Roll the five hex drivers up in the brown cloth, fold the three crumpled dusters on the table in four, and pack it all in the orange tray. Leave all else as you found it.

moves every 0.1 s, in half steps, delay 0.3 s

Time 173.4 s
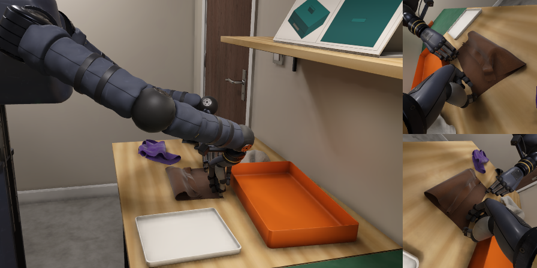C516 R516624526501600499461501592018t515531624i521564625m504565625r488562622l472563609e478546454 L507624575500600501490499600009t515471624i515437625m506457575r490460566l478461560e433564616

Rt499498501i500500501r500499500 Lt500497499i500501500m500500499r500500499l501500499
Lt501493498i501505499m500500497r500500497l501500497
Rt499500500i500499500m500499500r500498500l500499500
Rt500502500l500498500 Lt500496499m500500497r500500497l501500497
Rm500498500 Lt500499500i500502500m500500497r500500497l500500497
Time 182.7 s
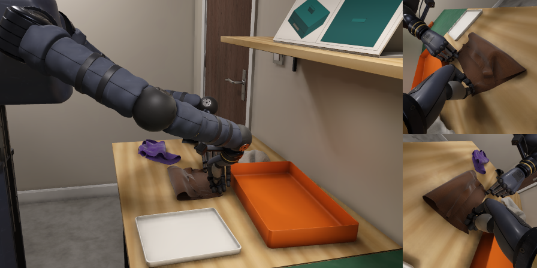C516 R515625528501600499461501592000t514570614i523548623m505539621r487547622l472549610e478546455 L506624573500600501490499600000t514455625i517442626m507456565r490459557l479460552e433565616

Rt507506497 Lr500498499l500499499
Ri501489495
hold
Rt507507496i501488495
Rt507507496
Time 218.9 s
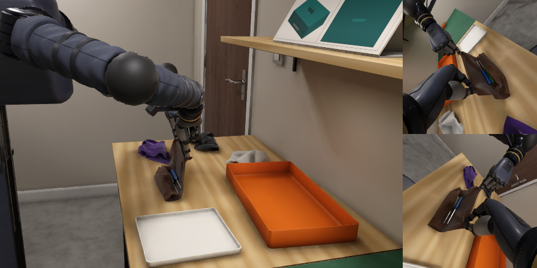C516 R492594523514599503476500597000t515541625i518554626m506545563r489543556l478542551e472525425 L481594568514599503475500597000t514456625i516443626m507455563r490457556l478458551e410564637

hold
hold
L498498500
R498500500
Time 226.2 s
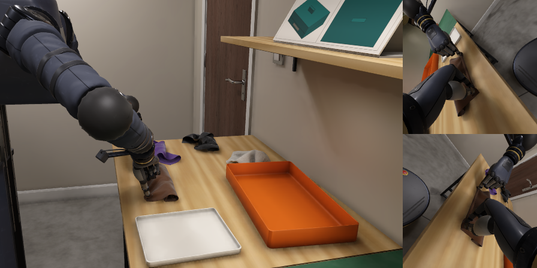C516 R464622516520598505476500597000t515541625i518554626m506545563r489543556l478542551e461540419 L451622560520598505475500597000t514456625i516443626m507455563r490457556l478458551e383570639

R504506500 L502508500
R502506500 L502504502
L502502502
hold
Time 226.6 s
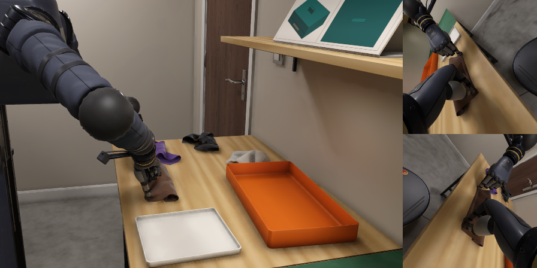C516 R464623516520598505476500597000t515541625i518554626m506545563r489543556l478542551e462540419 L452623561520598505475500597000t514456625i516443626m507455563r490457556l478458551e384570638

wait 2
Rt501509497i500488496m500500501r500500501 Lt503481492i504521491m500500501l500500501
Rt501501499i499497499m500499505r500499504l501499503 Lt502495497i502510496m500499503r500501502l501501503
Rt501491499i498507499m500501507r501498508l501497505 Lt502510499i500497498m500501506r500502505l501502507
R502500500t501488500i498511499m500499509r500499506l500498504 Lt501515500i499492499m499502509r500502509l500501505
Rt501488500i498512499m500499507 Lt501516500i499490500l500501503
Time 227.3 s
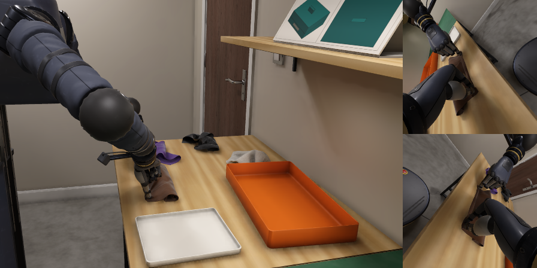C516 R465623516520598505476500597000t514540625i517554626m506545563r490543556l478542551e462540419 L452623561520598505475500597000t514456625i516443626m507455563r490457556l478459551e384570638

Rt500494500i499507500r500500502l500500502 Lt500509500i499493501m500500505l500500502
Rr500500502 Lt500503500i500498500m500500502r500500502
Rr500500502 Ll500500502
Rr500500502l501500502 Lt500499500
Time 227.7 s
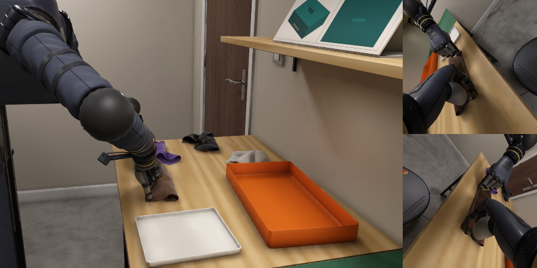C516 R465623516520598505476500597011t515528624i515565625m507544573r490541563l478539556e462540420 L452623561520598505475500597010t515471624i515435625m506457573r490460565l478460557e384570638

R500498500
Rr500499501 L498498500
R500498498l500500501
L500498502
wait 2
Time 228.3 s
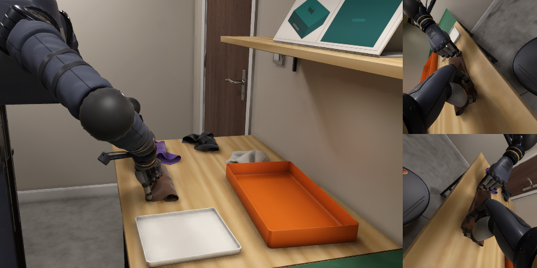C516 R465623516520598505476500597012t515528624i515566625m507544574r490540566l479539559e462540419 L452623561520598505475500597011t515472624i516435625m506457574r490460566l478461559e384570638

hold
R500498500t500491500i500509500 L500498500
R500494498t500483500i500517500 L500494500
R500490498t500476500i500524500 L498490502
R498486496t500477500i500523500 L498486502
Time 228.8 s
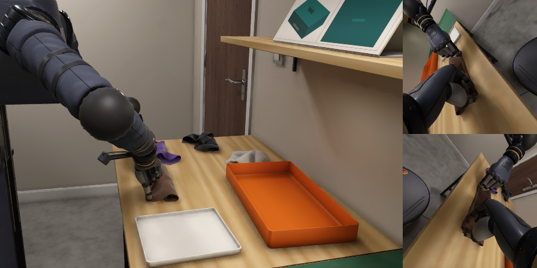C516 R465623516520598505476500597014t515526624i515567625m507544574r490540566l478539560e462540419 L452623561520598505475500597011t515472624i516435625m506457574r490460566l478461559e384570639

R498478496t500484500 L498480504
R498474494 L498474504
R500472494 L498470506
R500470494 L499468508
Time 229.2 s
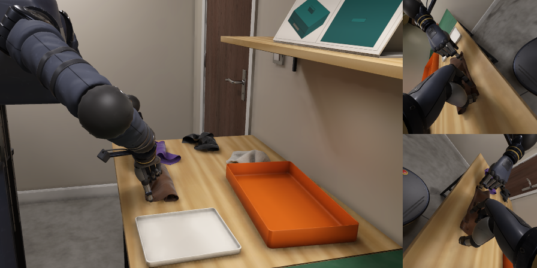C516 R465620515520598505476500597055t515499625i515595626m507544574r490540566l478539560e461538418 L452620562520598505475500597011t515472624i516435625m506457574r490460566l478461559e384569640

R502470498500508502500 L501472512500496500500
R504476502502518502500 L503476516498490502500
R506484506502524502500 L507482519498486504500
R505488508502528504500 L509486521498484504500
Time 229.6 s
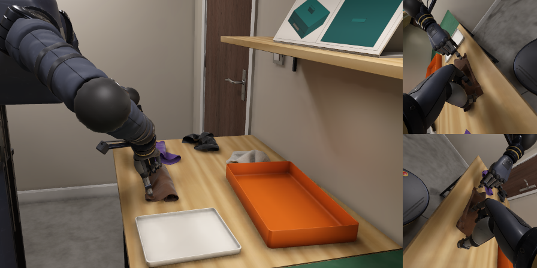C516 R465614514520598505478500598059t515496624i515597626m507544574r490540566l478539560e461535416 L452614563520598505474500597011t515472624i516435625m506457574r490460566l478461559e384566642

R507490511502528504500 L510488523498482504500
R507492511504528504500 L508490523498482504500
R507492511504528504500 L508490523498482502500
R507492511502530502500 L508490523498484502500
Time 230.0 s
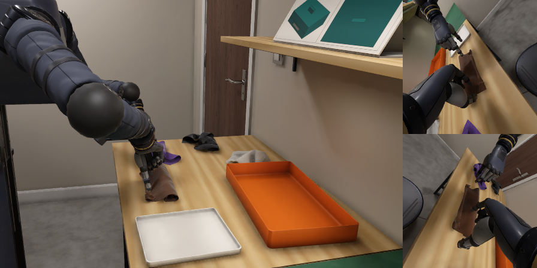C516 R466611515518598502497498600059t515496624i515597626m507544574r490540566l478539560e458539415 L453610568517598505463501593011t515472624i516435625m506457574r490460566l478461559e382564644

R505492512502530502500 L510490523498484504500
R505492512502528504500 L510490523498484504500
R507490511502528504500 L510490523498482504500
R509490511502528504500 L509490521498482502500e488498501
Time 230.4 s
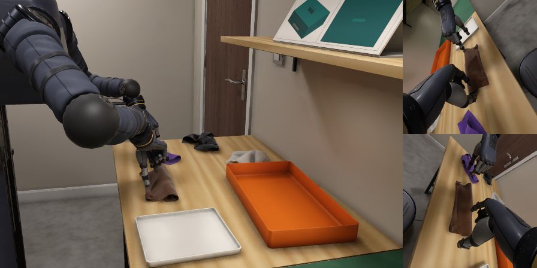C516 R467609518515599501519496598059t515496624i515597626m507544574r490540566l478539560e456544416 L455608573514599505452502587011t515472624i516435625m506457574r490460566l478461559e380562646

R507492511502528504500 L509490521498484502500e488498501
R507492511502528502500 L509490521498484504500
R505492510502530502500 L510490523498482504500
R507490511502530504500e505520518 L510490523498482504500
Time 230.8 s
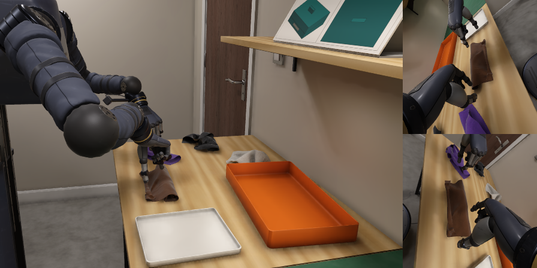C516 R469607520512599499539496592059t515496624i515597626m507544574r490540566l478539560e455548418 L457606577511599505441502581011t515472624i516435625m506457574r490460566l478461559e378561646

R507492511502528504500e507518521 L508490523498484504500
R507492511502528502500 L508490523498484502500
R507492511502528504500 L510490523498482502500
R507490511502528504500 L510488523498482504500
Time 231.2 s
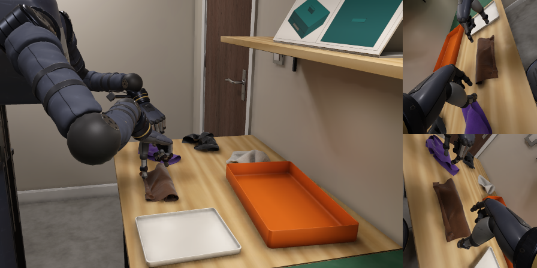C516 R470605522509600498558496581059t515496624i515597626m507544574r490540566l478539560e455553422 L459604582507600504431502572011t515472624i516435625m506457574r490460566l478461559e377560648

R507490509502530504500 L508490523498484504500
R507492511502530504500 L510490523496484504500
R507492511502528504500 L508490523498484504500
R507492511502528502500 L508490523498482502500
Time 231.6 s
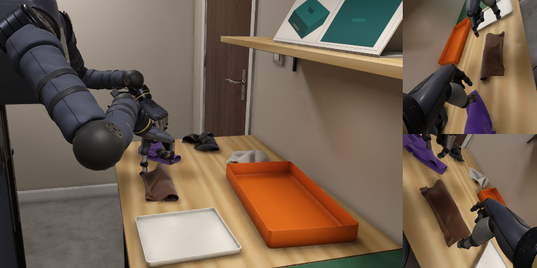C516 R472603524505600498574497567059t515496624i515597626m507544574r490540566l478539560e456558427 L461602587505600503422502563011t515472624i516435625m506457574r490460566l478461559e376558649

R507492509502526502500 L509490521498484502500
R505492508502524504500e508514531 L509490519498486504500
R505494508502522504500 L507492517498486504500
R506494506500520502500 L507494515498488502500
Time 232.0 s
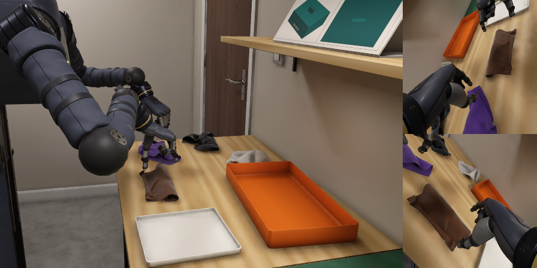C516 R473602527503600499587498550059t515496624i515597626m507544574r490540566l478539560e456563434 L462599592502600501415501553011t515472624i516435625m506457574r490460566l478461559e375557649

R504496506500516502500 L505496512500492502500
R502496504500512500500 L503496510500494502500
R502498502500508500500 L502496506500496500500
L502498502500496500500
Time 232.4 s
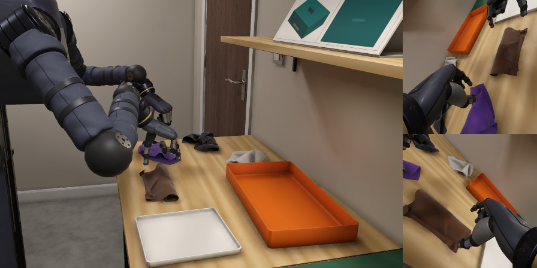C516 R474600528500600500593500537059t515496624i515597626m507544574r490540566l478539560e457566439 L464598595500600500411500545011t515472624i516435625m506457574r490460566l478461559e376557650

hold
hold
L500500500
hold
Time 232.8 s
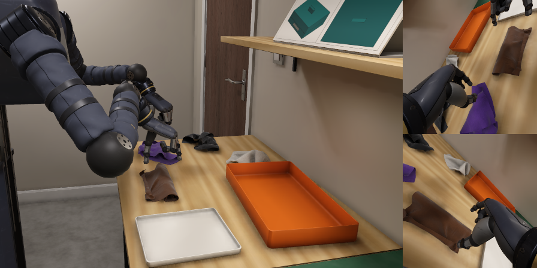C516 R474600529500600500594500533059t515496624i515597626m507544574r490540566l478539560e457567440 L464598596500600500410500543011t515472624i516435625m506457574r490460566l478461559e376557650

hold
Rt500499500i501502500m499500504r500500501
Rt500497500i503505500m499501521r500498512l501499504
Rt500494499i505507499m498528544r499508537l501500525
Rt500493499i505506499m498555545r495544553l497523546
Ri503504499m499553528r498568540l492558539
Rt500497499m500537507l492562517
Rm500516500r501523500l497538498
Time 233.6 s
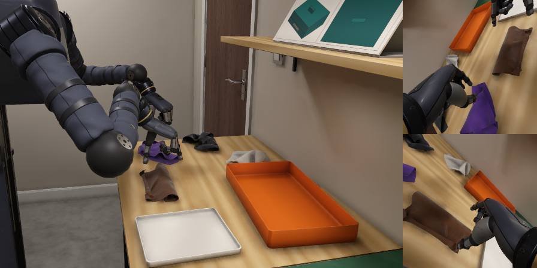C516 R474600528500600500594500533072t515492624i519603625m504556610r489541593l480536576e457567440 L464598596500600500410500543011t515472624i516435625m506457574r490460566l478461559e376557650

Rm500508499r500508498l500514495
Rl500507497
Rt500509501i500496501m500497499r500497500l500501500
R500500504500502502500t500517502i500488501m500488500r500488500l500492504
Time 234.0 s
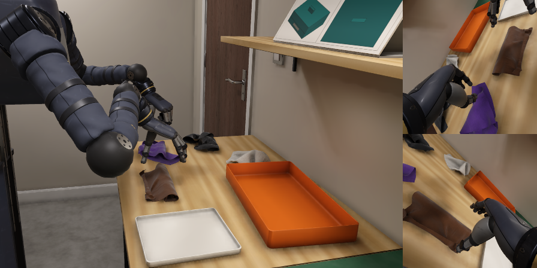C516 R475600528500600500594500533096t515488623i521606624m504605626r488602622l472599605e457567440 L464598596500600500410500543011t515472624i516435625m506457574r490460566l478461559e376557650

R499502510500502504500t500516501i500487501m500488500r500488500l500490505
R499506518500502506500t500506500i500488500m500488500r500489500l500491504
R496510526497504508500t500504500i500496500m500495500r500495500l501496502
R496512532497504510500i500496500m500495500r500496500l501497501
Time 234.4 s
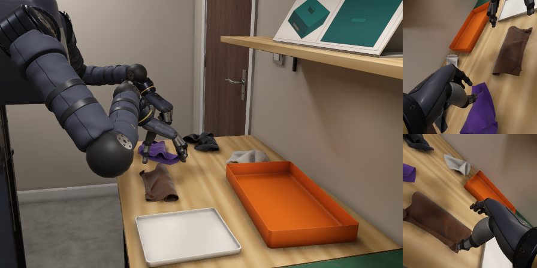C516 R474600529499600500595501533083t515500624i521597626m504598625r487597622l472598606e457567442 L464598596500600500410500543011t515472624i516435625m506457574r490460566l478461559e376557650

R496514536497504510500t500506500i500499500m500499500r500498500
R498514534497504510500t500510500i500497500m500499500
R496514534497504510500t500502500i500499500m500499500
R496514534497506512500t500497500m500498500e507506543
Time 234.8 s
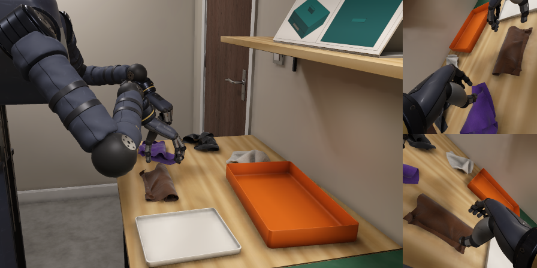C516 R474602535493600498595507530069t515506624i521589626m504590625r487589622l473590609e458570450 L464598596500600500410500543011t515472624i516435625m506457574r490460566l478461559e376557650

R496516534497506512500
R498518530497504510500
R498522524497504508500
R499526516
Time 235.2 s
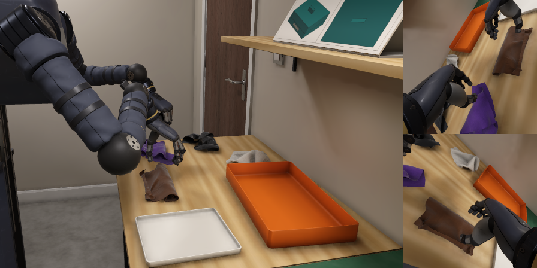C516 R472606542484599496595516526064t515509624i521587626m504588625r488588622l473589609e459572459 L464598596500600500410500543011t515472624i516435625m506457574r490460566l478461559e376557650

R499530508
R500532504500500500500
R498530500
R498522500
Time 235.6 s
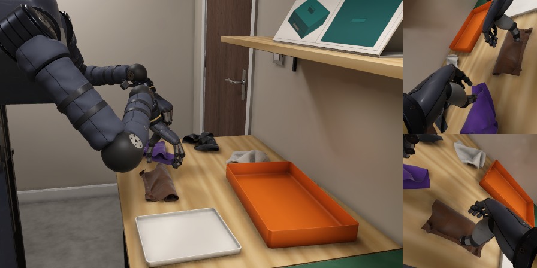C516 R472611547480598495595521524066t515507624i521587626m504588625r488588622l473589609e458574463 L464598596500600500410500543011t515472624i516435625m506457574r490460566l478461559e376557650

R500514500
hold
hold
hold
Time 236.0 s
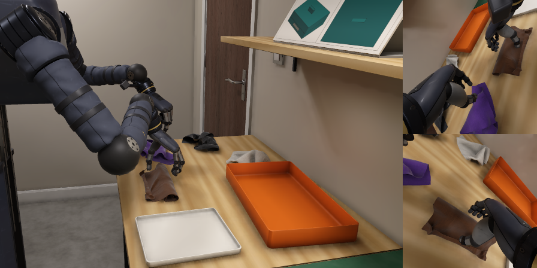C516 R471616547480598495595521524066t515507624i521587626m504588625r488588622l473589609e456575463 L464598596500600500410500543011t515472624i516435625m506457574r490460566l478461559e376557650

R500504498
R500510498500500498500
R500514500500500494500
R500516500502500494500
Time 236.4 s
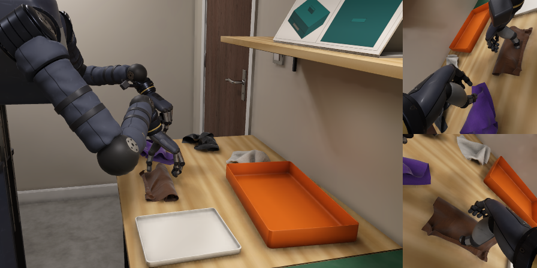C516 R471617547480598495595521524066t515507624i521587626m504588625r488588622l473589609e456575463 L464598596500600500410500543011t515472624i516435625m506457574r490460566l478461559e376557650

R498518500502500494500
R500516498500500494500
R500514500
R500510500502500496500
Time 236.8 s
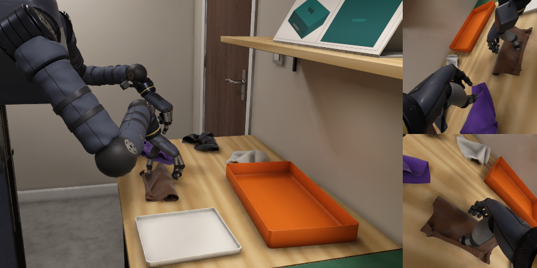C516 R472621547484599496596517524066t515507624i521587626m504588625r488588622l473589609e454576462 L464598596500600500410500543011t515472624i516435625m506457574r490460566l478461559e376557650

R498506500
hold
R500500500
hold
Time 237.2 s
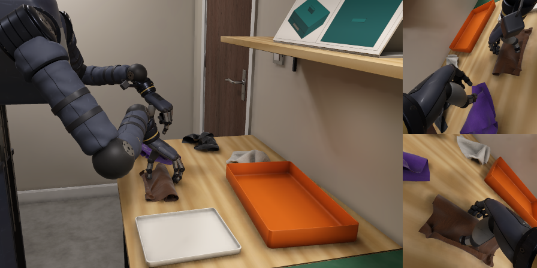C516 R472623547486599497596514524066t515507624i521587626m504588625r488588622l473589609e453577461 L464598596500600500410500543011t515472624i516435625m506457574r490460566l478461559e376557650

Rt500504500i500496500m500496500r500496500l499498500
Rt500505500m500495500r500495500l499497500
Ri500496500m500495500r500495500l499498500
Rt500504500i500496500m500495500r500495500l500501499
Rt500504500i500495500m500495500r500495500l500503498
Rt500504500i500495500m500495500r500495500l499503498
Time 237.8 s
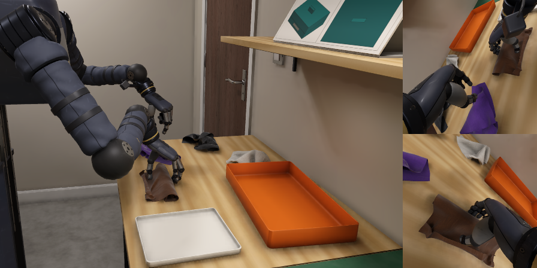C516 R472623547486599497596514524058t515510624i521584626m504584625r488584622l473584611e453577461 L464598596500600500410500543011t515472624i516435625m506457574r490460566l478461559e376557650

Rt500504500i500495500m500495500r500495500l499508498
Rt500504500i500495500m500495500r500495500
Rt500504500i500495500m500495500r500495500
Rt500504500i500494500m500495500r500495500
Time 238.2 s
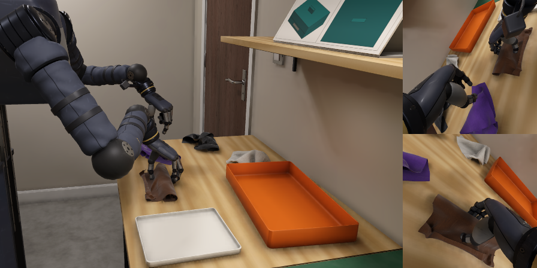C516 R472623547486599497596514524049t515515624i521579626m504579625r488578622l473582611e453577461 L464598596500600500410500543011t515472624i516435625m506457574r490460566l478461559e376557650

Rt500505500i500494500m500494500r500495500
Rt500501500i500494500m500494500r500494500
Ri500493499m500494499r500494500
Rt500501499i501492499m500493499r500494499
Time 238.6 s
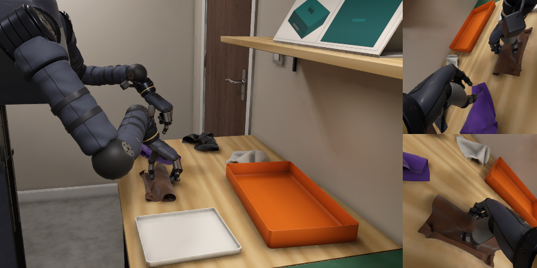C516 R472623547486599497596514524044t515515625i521574626m504574626r488573622l472590609e453576461 L464598596500600500410500543011t515472624i516435625m506457574r490460566l478461559e376557650

Rt500501499i501493499m500494499r500494499
Rt500501500i500494500m500494500r500494500
Ri500494500m500494500r500495500
Ri500494500m500494500r500494500
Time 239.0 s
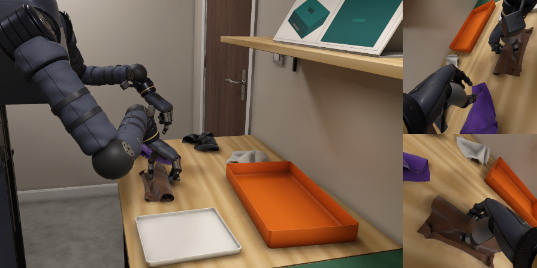C516 R472623547486599497596514524043t515511625i521569626m504569626r487568622l472590609e453576461 L464598596500600500410500543011t515472624i516435625m506457574r490460566l478461559e376557650

Rt499503500i500492499m500493499r500494499
Rt499503500i500492499m500493499r500494499
Rt499502500i500492499m500493499r500494499
Ri500493499m500493499r500494500
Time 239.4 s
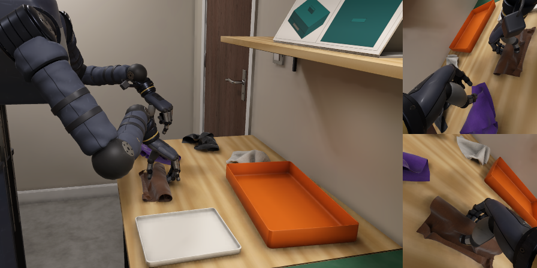C516 R472623547486599497596514524042t516507625i521565626m504564626r487563622l472590609e453576461 L464598596500600500410500543011t515472624i516435625m506457574r490460566l478461559e376557650

Rt500503500i500492499m500493499r500495500
Rt500503500i500493499m500493499r500494500
Ri499492499m500493499r500494499
Ri499492499m500492499r500493499
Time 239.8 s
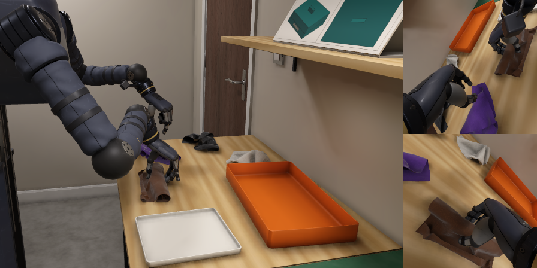C516 R472623547486599497596514524041t515503624i522559626m504559626r487557622l472590609e453576461 L464598596500600500410500543011t515472624i516435625m506457574r490460566l478461559e376557650

Rt499504500i499492498m500492498r500493499
Ri500495498
Rt499510501i500493498m501496498
Rt499515500i499492497m501496497
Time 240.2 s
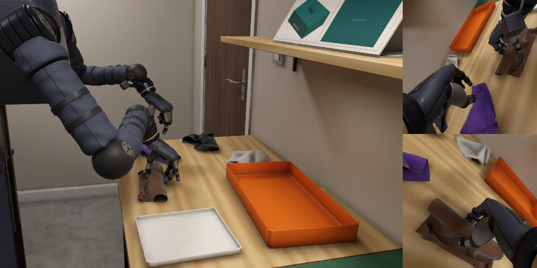C516 R472623547486599497596514524039t516500624i521555627m503554627r487551622l472590609e453576461 L464598596500600500410500543011t515472624i516435625m506457574r490460566l478461559e376557650

Rt500515500i499492497m501497498
Rt500514500i499492497m500497499
Rt500514499i500491497m500495499
Rt500514499
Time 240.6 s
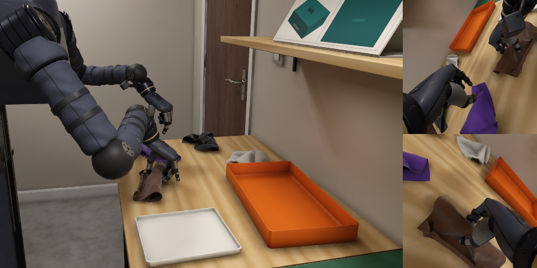C516 R472623547486599497596514524029t515505624i521550625m504549625r487547622l472590609e453577461 L464598596500600500410500543011t515472624i516435625m506457574r490460566l478461559e376557650

Rt501515499i499491497
Rt501516499
hold
hold
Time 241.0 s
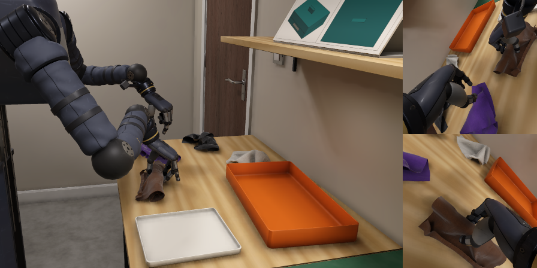C516 R472623547486599497596514524026t515507624i522549625m503548625r487547622l472590609e453577461 L464598596500600500410500543011t515472624i516435625m506457574r490460566l478461559e376557650

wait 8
R500500500
R500496500
R500492500
R500490500
